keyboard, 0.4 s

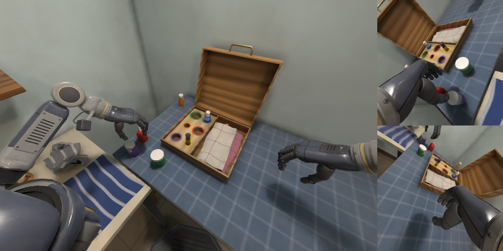R 302 369 169, 0 100 0, -69 0 72, 41, tips 15 19 124, 21 75 125, 4 75 125, -13 75 122, -27 78 109. L -214 406 342, 0 100 0, -92 0 -39, 56, tips 15 -12 125, 21 -82 126, 4 -82 125, -13 -83 121, -28 -85 110. Base. Head 11 46. Camera 533, 0 72 70, 100 0 0

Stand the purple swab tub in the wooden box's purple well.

L> a27 f15 s6 e9 z2 thumb 0 1 0 middle 0 -1 0 ring 0 -1 0 little -1 -1 0
